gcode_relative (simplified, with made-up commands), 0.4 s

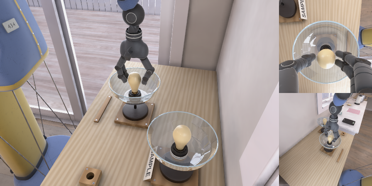R 667 -134 211, -1 -1 -100, -96 28 1, 60, tips 0 -42 177, 15 40 178, -15 40 178. Base. Camera 743 -850 713, -6 78 -63, 100 7 -1

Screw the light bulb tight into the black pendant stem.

G91 G1 X0.2 Y1.5 Z-0.6 A0.4 B0.1 C42.0 S60.3
